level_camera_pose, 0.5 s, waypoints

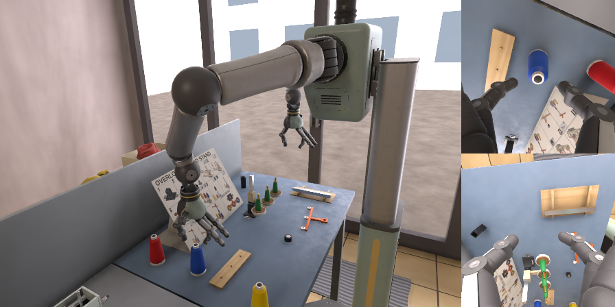R 282 453 1399, 0 100 0, 85 0 -53, 56, tips 0 -38 145, 23 102 129, 0 36 146, -23 103 129. L -143 569 823, 0 100 0, -96 0 28, 57, tips 0 38 145, 23 -103 129, 0 -37 147, -23 -102 129. Base. Camera 701, -2 33 94, 100 5 0
R571613600500600500585500447056t500500500i500500500m500500500r500500500 L464642456500600500404500528057t500500500i500500500m500500500r500500500 B500500500

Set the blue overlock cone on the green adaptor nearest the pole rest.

R571613600500600500585500447057m500501500 L464655457500600500404500528058r500501500
